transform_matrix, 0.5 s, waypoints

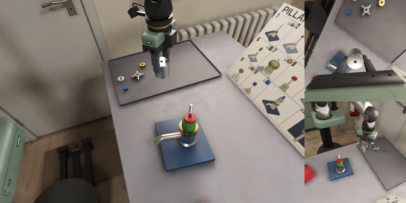R 662 130 188, 0 0 -100, 77 64 0, 48. Base. Camera 527 -292 530, 13 63 -76, 95 -31 -9
matrix: -0.640 0.768 -0.002 0.662 0.768 0.640 -0.002 0.130 0.000 -0.003 -1.000 0.188; gripper: 0.048
base: 0.000 0.000 0.000

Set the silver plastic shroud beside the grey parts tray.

matrix: -0.639 0.769 0.000 0.657 0.769 0.639 0.002 0.226 0.001 0.001 -1.000 0.099; gripper: 0.038
